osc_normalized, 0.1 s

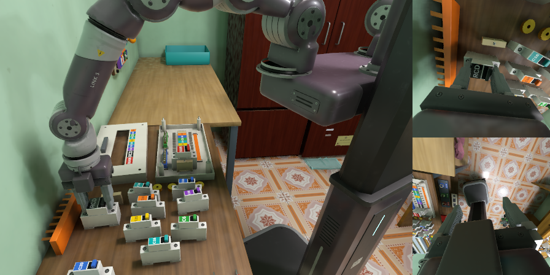R 387 -144 371, 0 0 -100, 0 -100 0, 94. L 107 663 66, 0 -2 -100, -30 -95 2, 44. Base. Camera -372 630 502, 75 -40 -52, -46 -89 2

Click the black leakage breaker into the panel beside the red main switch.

[0.000, 0.003, 0.000, 0.000, 0.000, 0.000, -1.00, 0.005, -0.002, 0.073, 0.000, 0.000, 0.000, 0.26, 0.000, 0.000, 0.000]
